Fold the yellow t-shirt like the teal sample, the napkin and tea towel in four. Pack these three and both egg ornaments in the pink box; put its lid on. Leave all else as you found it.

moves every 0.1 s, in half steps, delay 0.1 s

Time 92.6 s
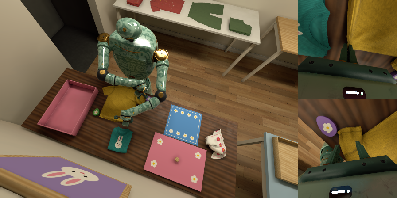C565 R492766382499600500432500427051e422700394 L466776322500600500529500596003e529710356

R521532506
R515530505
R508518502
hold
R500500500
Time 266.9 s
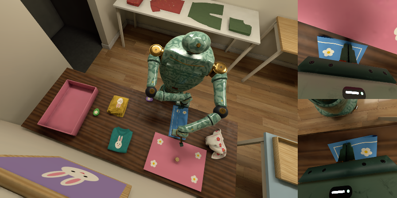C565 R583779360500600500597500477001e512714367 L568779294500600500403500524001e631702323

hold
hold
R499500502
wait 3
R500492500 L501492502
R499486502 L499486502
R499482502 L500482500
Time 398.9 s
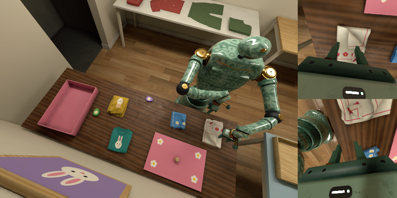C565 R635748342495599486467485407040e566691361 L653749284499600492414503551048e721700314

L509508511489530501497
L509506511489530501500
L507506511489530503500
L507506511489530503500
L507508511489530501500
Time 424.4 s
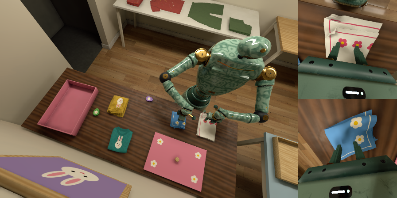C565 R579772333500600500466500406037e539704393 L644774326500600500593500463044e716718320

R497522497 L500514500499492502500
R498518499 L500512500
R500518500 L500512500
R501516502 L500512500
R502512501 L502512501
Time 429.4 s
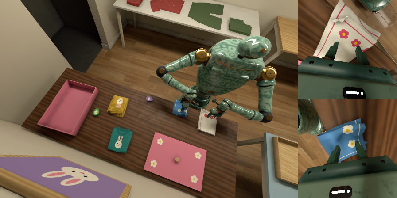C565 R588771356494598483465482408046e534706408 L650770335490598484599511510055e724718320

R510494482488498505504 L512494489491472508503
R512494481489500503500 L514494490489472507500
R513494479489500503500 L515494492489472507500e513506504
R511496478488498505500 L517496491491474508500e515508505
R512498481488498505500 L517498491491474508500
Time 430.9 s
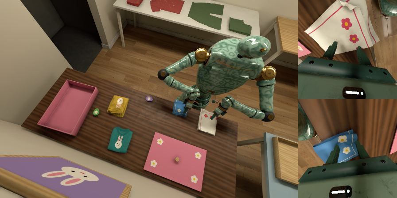C565 R592769351489594468468466412050e537709405 L655768334488594468586526544061e729719323

B450485496
B448484496
B452485496
B461487497
B474492498
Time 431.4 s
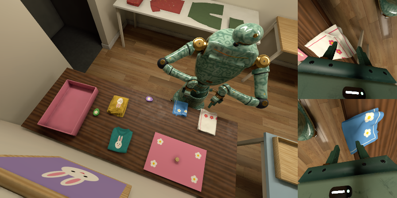C565 R592769380488594468467465412050e537709433 L655768362488594467587526543061e728719348

hold
hold
L501502496
hold
hold
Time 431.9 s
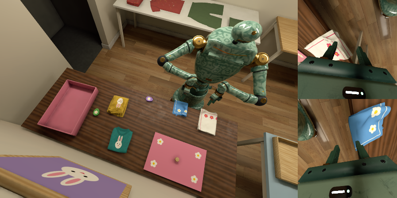C565 R592769384488594468467466412050e537709440 L655768366488594468587526543061e728719355

hold
hold
R501504498493500502503 L500504500495490509500
R501506496486500504500 L500508500491480516504
R502506494484498505500 L501508498490476520500
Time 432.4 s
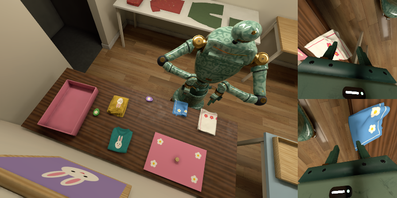C565 R592770384487593465467463413053e537710440 L655769366486593465583530546063e729719355

R500506494483498507500 L499510498490476520500
R500506494483500507500 L499510498490476520500
R502506494484500505500 L501510498490476520504
R502506494484498505500 L502508499488476519500
R502506494484498505500 L501508498488476519500
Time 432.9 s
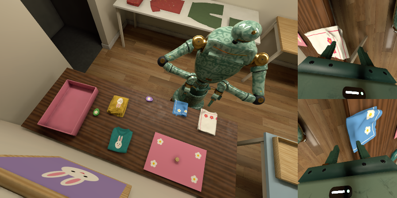C565 R592771382482586451470448420053e538714443 L655771365478586453564549559069e732726360

R502506494484500505500 L501508498490476520500
R502506494484500505503 L501510498490476520505
R500506494483498507500 L503510497490476520500
R501506496483498507500 L502508499490476520500
R501504496484500505500 L502508499490476520500
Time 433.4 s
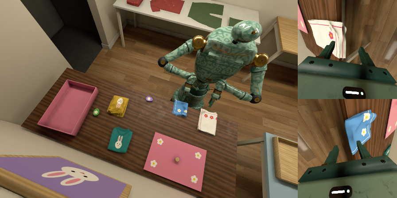C565 R592773380478576439475435428056e540718445 L655774364476576440539565566074e734733366

R501504496486500504500 L501508498490478518500
R501502496491500503500 L500506500493486510500
L500502500497494503503
hold
hold
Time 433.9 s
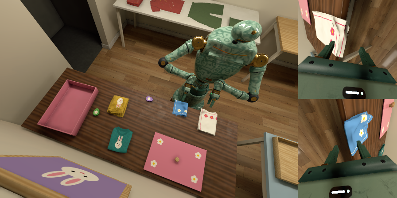C565 R592774379476570433476428434056e541721446 L655775364477570432523572566077e734738371

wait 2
R497504495496498501500 L499508491486500504500
R495506488493498502497 L495518482474500509503e495498496
R496508486491500503500 L494518479469500512500e490498497
R496506486491500503500 L492514479469500512500
R496506486493500502500 L492510479477502508500
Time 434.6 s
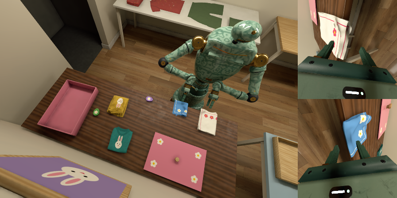C565 R592775378476567430478426437053e541722446 L655778361474560424520580557080e733738370

R495508488496500501500 L492508477484502505500
R495508488498500501500 L491506474488500505500
R497506489498500501500 L491504474491500503500
R497504491498500501500 L492502477493500502500
R498502493 L494500479495500503500
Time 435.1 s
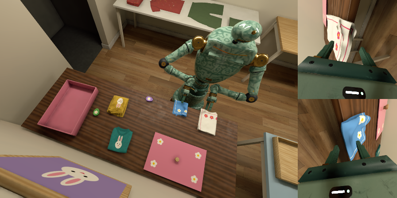C565 R590777374474563427479422441053e542722445 L652780354470543415514590541080e731738369

R498502493 L493498481
R498502493 L493498481e491488487
R498500493 L495498482
R497500495 L495498484
R499500496 L496500486
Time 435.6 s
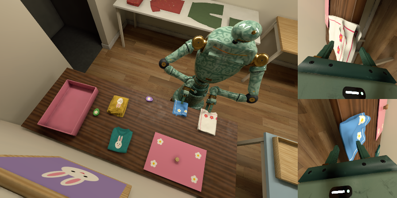C565 R590778372474563426479422441053e542723444 L650780349470541414513591539080e729735367

R499500498 L495500488
L499498491
hold
hold
hold
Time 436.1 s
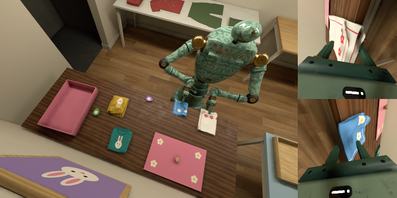C565 R589778371474563426479422441053e542722444 L649780346470541414513591539080e729734366

L501494504500500500493
L502488507500500500484
L503486509
L503488511500500500487
L503488509
L503488505500500500493
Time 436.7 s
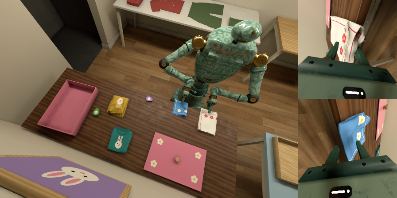C565 R589778371474563426479422441053e542722444 L650778348469541414513591539051e730734366

L501492502501500498500
L501498498503500497494
L498500493507500498500
L497500489507500498500
L496500493
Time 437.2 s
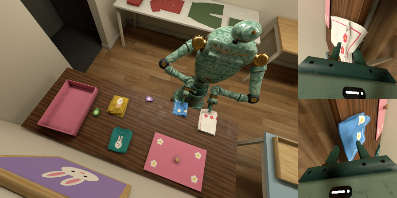C565 R589778371474563426479422441053e542722444 L650776348470544415515590541038e730734366

hold
hold
hold
L503498505498500501500
L504498507493500502500e498504501
L503498509493500504500
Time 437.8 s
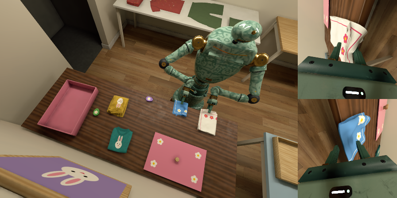C565 R589778371474563426479422441053e542722444 L649776347470545416515589542038e730733365

L503496509493500504500
L503498509491500503500
L503498509491500503500
L503498509491500501500
L503496509491500501500
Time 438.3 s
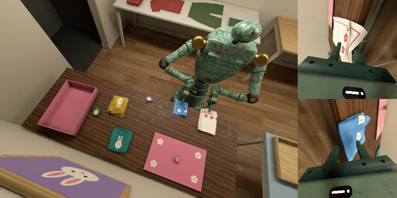C565 R589778371474563426479422441053e542722444 L650776350469537412512593535038e730735367

L503496509491500503500
L503498509493500504500
L503500509493500504500
L503498509491500503500
L502498507
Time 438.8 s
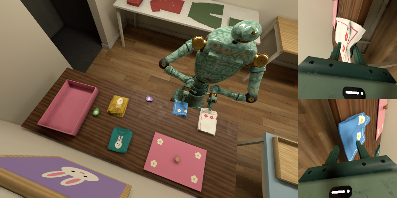C565 R589778371474563426479422441053e542722444 L651775352468530410509596528038e730738369

hold
hold
hold
hold
L499504496493500502495
L497510491486500504493
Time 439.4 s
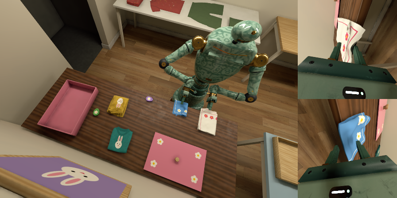C565 R589778371474563426479422441053e542722444 L651775353468526409509596525038e730739370

L497510489488500505500
L497506489493500502500
L494502486496500501500
L495500484496500501500e488492492
L497500489
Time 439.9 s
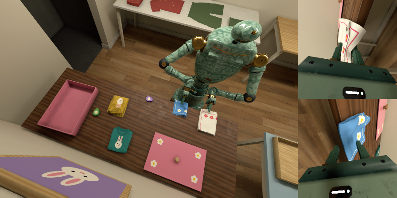C565 R589778371474563426479422441053e542722444 L650777349467518407506598517031e728739371

hold
hold
hold
hold
R500500500500500500491 L500498500500500500494
hold
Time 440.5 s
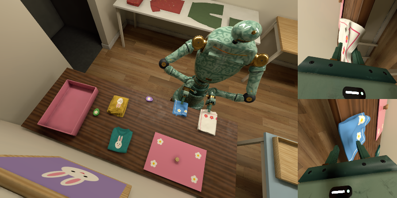C565 R589778371474563426479422441053e542722444 L650777348467517407506599516031e727738370

hold
hold
R502498501500500500491 L499500502500500500495
hold
hold
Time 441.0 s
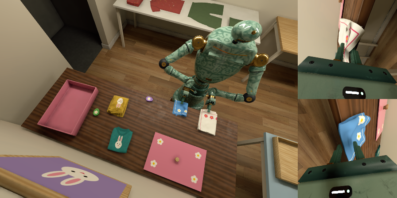C565 R589778371474563426479422441035e542722444 L650777348467517407506599516020e727738370

R500500500500500500491 L500500500500500500495
hold
hold
hold
R499498502500500500492 L502498501500500500494
hold
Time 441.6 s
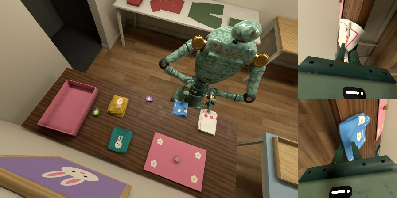C565 R589779371474563426479422441026e542722444 L650778348467517407506599516015e727739370

L500500500
R500500500498500499491 L500500500500500500497
hold
L500500500500500500503
hold
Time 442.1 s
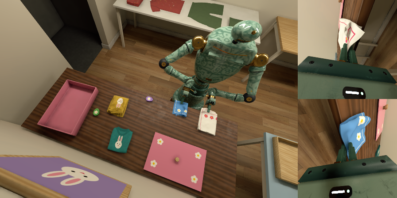C565 R589779371475562426479422441009e542722444 L650778348467517407506598516004e727738370

hold
R500498500500500500495 L499498502500500500495
R500498500500500500495
L500500500
R501502502502500501500
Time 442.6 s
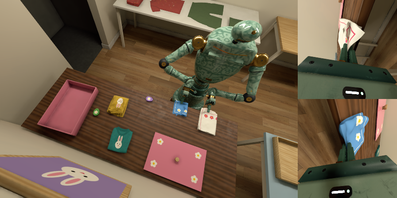C565 R589778371474562426479421442003e542722444 L650778348467517407506598516004e727739370

hold
R502502501502500501490
hold
hold
hold
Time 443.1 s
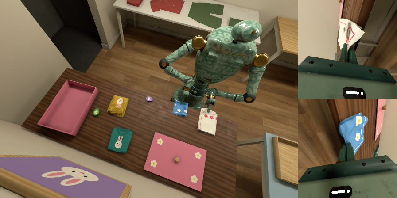C565 R589778371474561426480421442002e543723444 L650778348467517407506598516004e727738370

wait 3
R501498504e497492495 L500492500502500499500
R501490502 L499486502504500499500
R499486502 L499480502506500500500
R500482500 L500478500507500498500
R499478498 L501478498507500496500
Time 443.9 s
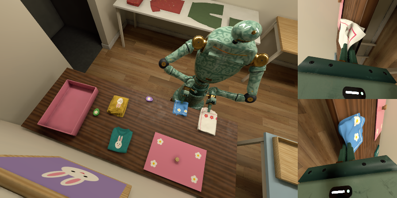C565 R589776371474563426480422441002e542721443 L650775348467521408507598520004e728737369

R499478496 L501478498507500496500
R499476496 L499474498509500497500
R497476495 L499472496509500497500
R496474493 L498472493509500497500
R497474491 L498470493509500497500e502484486
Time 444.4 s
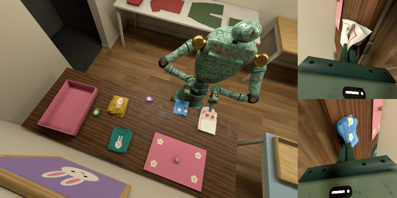C565 R589770370474563426480422441002e541719443 L650768347468530410510596528004e730734366

R497472489 L497468491509498497500e500482485
R497474489 L497468491509498499500e502484488
R498482493 L497478495504500499500e502490492
hold
R500498500
